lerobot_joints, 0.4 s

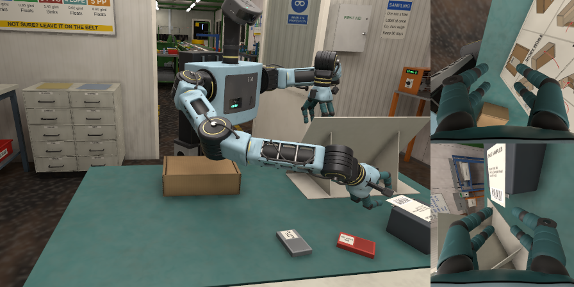R joints 66 28 -61 56 112 -57 117, 660 -70 968, 27 80 -53, -17 -50 -85, 30, tips 19 -23 131, 19 23 131, -19 23 131, -19 -22 131. L joints 95 52 -74 126 104 -104 -120, 360 157 1061, 0 0 -100, 96 -28 0, 44, tips 19 30 131, 19 -30 131, -19 -30 131, -19 30 131. Torso joints 691. Base. Camera 825 -909 1347, -64 69 -34, 73 69 4
{"right_j1.pos": 66.2, "right_j2.pos": 27.8, "right_j3.pos": -60.9, "right_j4.pos": 56.4, "right_j5.pos": 112.4, "right_j6.pos": -57.4, "right_j7.pos": 116.7, "right_grip.pos": 26, "right_thumb_x.pos": 18.5, "right_thumb_y.pos": -22.9, "right_thumb_z.pos": 131.0, "right_index_x.pos": 18.6, "right_index_y.pos": 22.9, "right_index_z.pos": 131.3, "right_middle_x.pos": -18.6, "right_middle_y.pos": 22.5, "right_middle_z.pos": 131.0, "right_ring_x.pos": -18.6, "right_ring_y.pos": -22.4, "right_ring_z.pos": 131.2, "left_j1.pos": 94.8, "left_j2.pos": 52.2, "left_j3.pos": -74.3, "left_j4.pos": 125.9, "left_j5.pos": 104.1, "left_j6.pos": -103.6, "left_j7.pos": -120.2, "left_grip.pos": 40, "left_thumb_x.pos": 18.6, "left_thumb_y.pos": 30.2, "left_thumb_z.pos": 131.2, "left_index_x.pos": 18.6, "left_index_y.pos": -30.2, "left_index_z.pos": 131.2, "left_middle_x.pos": -18.6, "left_middle_y.pos": -29.6, "left_middle_z.pos": 131.4, "left_ring_x.pos": -18.6, "left_ring_y.pos": 29.7, "left_ring_z.pos": 131.5, "t1.pos": 690.8, "forward.pos": 0.0, "left.pos": 0.0, "turn_left.pos": 0.0}

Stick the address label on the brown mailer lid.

{"right_j1.pos": 66.5, "right_j2.pos": 21.3, "right_j3.pos": -61.2, "right_j4.pos": 49.1, "right_j5.pos": 111.6, "right_j6.pos": -56.1, "right_j7.pos": 114.4, "right_grip.pos": 19, "right_thumb_x.pos": 18.5, "right_thumb_y.pos": -20.9, "right_thumb_z.pos": 130.5, "right_index_x.pos": 18.6, "right_index_y.pos": 18.4, "right_index_z.pos": 130.3, "right_middle_x.pos": -18.6, "right_middle_y.pos": 19.0, "right_middle_z.pos": 130.0, "right_ring_x.pos": -18.6, "right_ring_y.pos": -19.0, "right_ring_z.pos": 130.2, "left_j1.pos": 94.8, "left_j2.pos": 52.2, "left_j3.pos": -74.4, "left_j4.pos": 125.9, "left_j5.pos": 104.1, "left_j6.pos": -103.6, "left_j7.pos": -120.3, "left_grip.pos": 40, "left_thumb_x.pos": 18.6, "left_thumb_y.pos": 29.7, "left_thumb_z.pos": 131.3, "left_index_x.pos": 18.6, "left_index_y.pos": -30.3, "left_index_z.pos": 131.2, "left_middle_x.pos": -18.6, "left_middle_y.pos": -29.1, "left_middle_z.pos": 131.4, "left_ring_x.pos": -18.6, "left_ring_y.pos": 29.4, "left_ring_z.pos": 131.6, "t1.pos": 690.8, "forward.pos": 0.2, "left.pos": 0.1, "turn_left.pos": 0.0}
